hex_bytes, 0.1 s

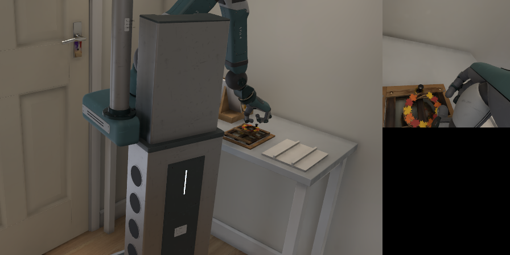R 301 624 1576, -2 97 26, 99 -3 16, 9, tips 18 30 106, 18 64 108, 7 44 74. Base. Camera 681, 3 39 92, 100 -9 0

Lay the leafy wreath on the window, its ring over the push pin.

7E57D97DE81B7D47DFE69800800800800800800800800800800800800
